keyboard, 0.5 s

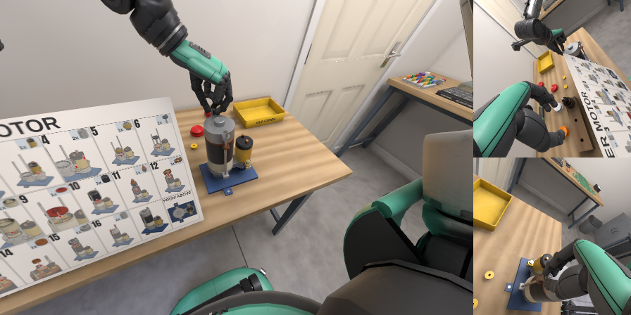R -47 204 339, 0 100 -1, 99 0 11, 3, tips 13 36 124, 24 50 125, 6 59 126, -11 43 56, -22 42 51. L -365 83 234, -1 100 1, -84 0 -55, 41, tips 15 -19 124, 24 -75 126, 6 -75 126, -10 -40 66, -21 -39 59. Base. Camera 420, 4 75 66, 100 -6 0

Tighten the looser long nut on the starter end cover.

R> a1 r1 s1 q62 z13 thumb 2 -4 0 index 0 12 1 middle 0 3 -1 ring 0 -3 7 little 0 -2 4 L> x1
